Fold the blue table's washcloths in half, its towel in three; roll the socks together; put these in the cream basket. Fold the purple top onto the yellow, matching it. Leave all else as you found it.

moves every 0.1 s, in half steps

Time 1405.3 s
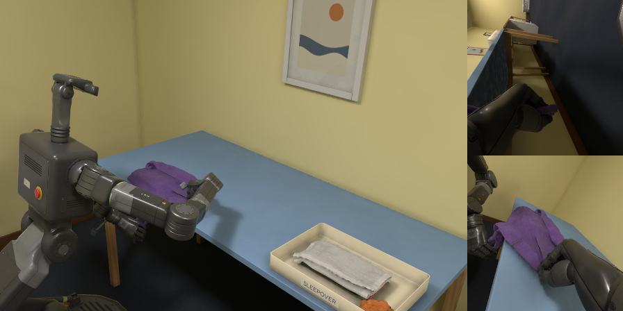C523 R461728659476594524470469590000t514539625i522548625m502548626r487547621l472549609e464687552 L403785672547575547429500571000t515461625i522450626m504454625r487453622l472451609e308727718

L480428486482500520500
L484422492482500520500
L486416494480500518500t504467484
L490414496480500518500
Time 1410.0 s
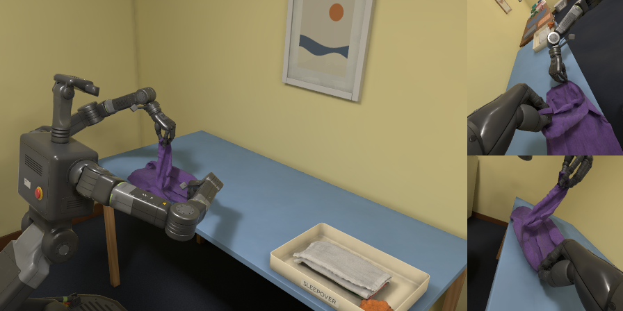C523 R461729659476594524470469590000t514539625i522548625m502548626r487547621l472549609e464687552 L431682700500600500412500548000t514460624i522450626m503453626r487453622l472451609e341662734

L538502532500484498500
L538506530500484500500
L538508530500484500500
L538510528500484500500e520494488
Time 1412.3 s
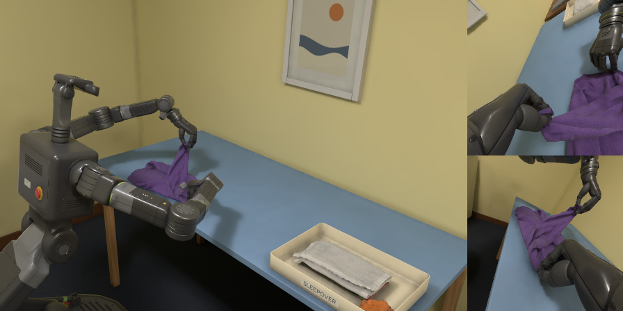C523 R461729659476594524470469590000t514539625i522548625m502548626r487547621l472549609e464687552 L453694720500600500401500516000t514460624i522450626m503453626r487453622l472451609e354665727

L516520526500492498500
L508514516500494500500
hold
hold
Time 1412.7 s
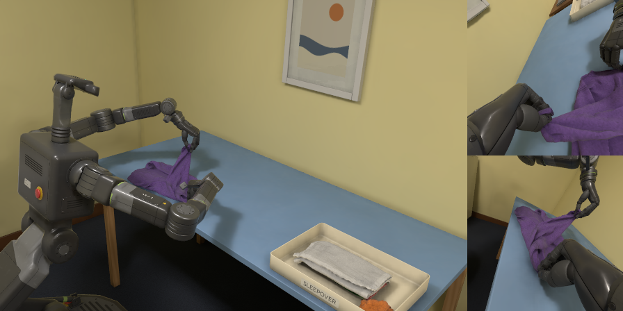C523 R461729659476594524470469590000t514539625i522548625m502548626r487547621l472549609e464687552 L456698724500600500401500512000t514460624i522450626m503453626r487453622l472451609e356666726

hold
hold
hold
L478498508500510500500
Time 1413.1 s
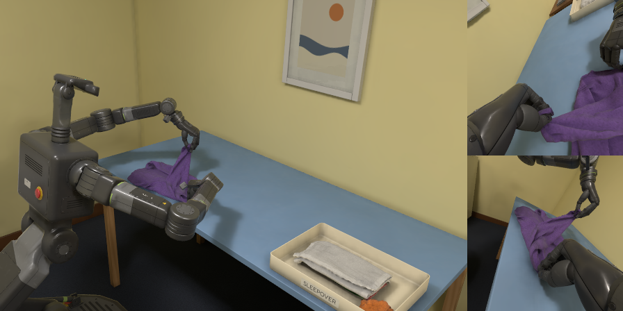C523 R461729659476594524470469590000t514539625i522548625m502548626r487547621l472549609e464687552 L456697724500600500401500512000t514460624i522450626m503453626r487453622l472451609e356666727

L458498516500520500500
L444498520500526500500e460508524
L444498516500528498500
L444500514500528500500
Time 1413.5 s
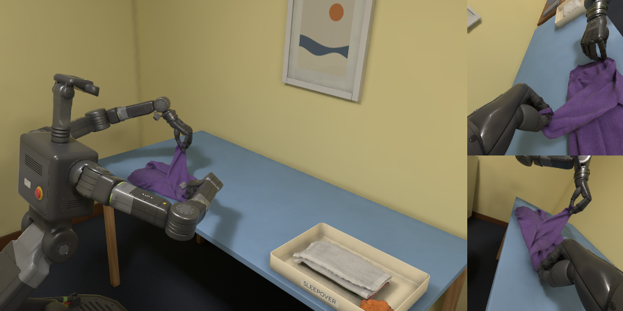C523 R461729659476594524470469590000t514539625i522548625m502548626r487547621l472549609e464687552 L445698728500600500404500529000t514460624i522450626m503453626r487453622l472451609e349668731

L446502510500526500500
L448502508500526500500
L448504506500526500500
L448506502500526500500
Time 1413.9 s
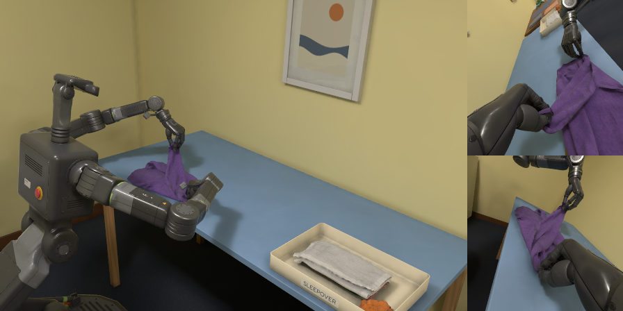C523 R461729659475594524470469590000t514539625i522548625m502548626r487547621l472549609e464687552 L436699729501600500411500546000t514460624i522450626m503452626r487453622l472451609e342671734

L446508500500526500500
L444510498500526502500
L446512494500526502500m502510494
L446516492500526500500
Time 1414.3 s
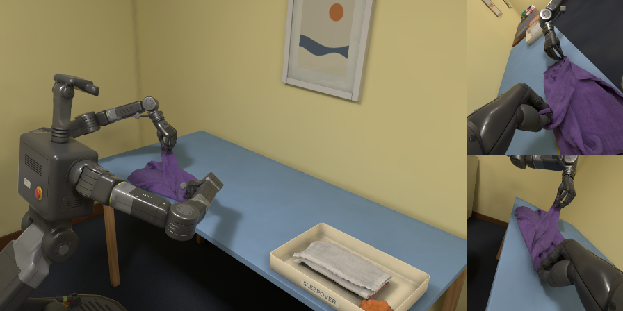C523 R461729659475594524470469590000t514539625i522548625m502548626r487547621l472549609e464687552 L425701728500600501421500561000t514459624i522450626m502452626r487453622l472451609e335674737

L446518492498526500500e468512508
L448520490498528500500
L452522490500528500500
L456526488500528500500
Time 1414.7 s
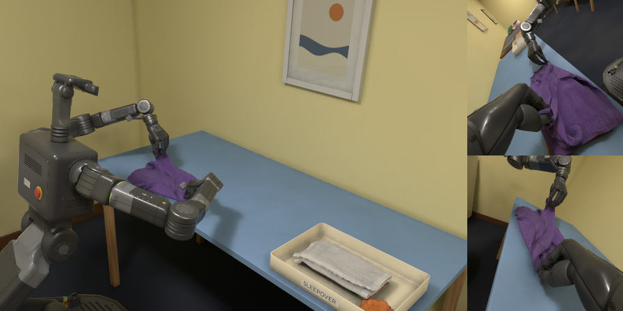C523 R461729659476594524470469590000t514539625i522548625m502548626r487547621l472549609e464687552 L415706726501600500434500575000t513459624i522450626m502452626r487453622l472451609e328677738

L458526488500528502500
L460530488500530502500
L462534488500530500500
L464538486500530500500
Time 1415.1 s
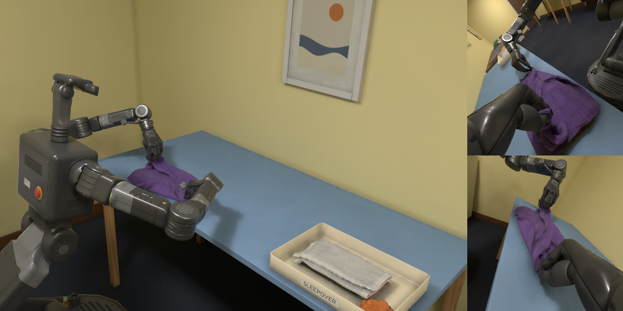C523 R461729659475594524470469590000t514539625i522548625m502548626r487547621l472549609e464687552 L408713724501600500451500587000t513459624i522450626m502452626r487453622l472451609e325681739

L468538486500530500500
L478526492
L490508496500508500500
hold
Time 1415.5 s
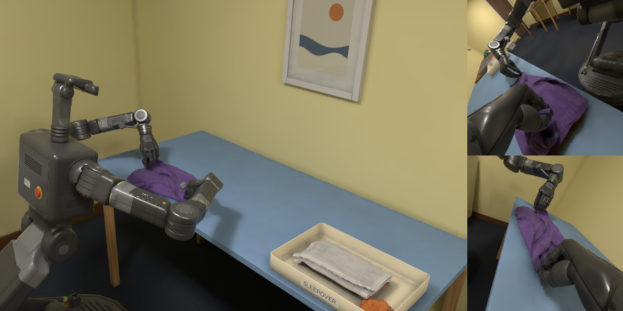C523 R461729659476594524470469590000t514539625i522548625m502548626r487547621l472549609e464687552 L405717723501600500461500592000t513459624i522450626m502452626r487453622l472451609e323684738

hold
hold
L496506498498500502500
L494516494
L494520492
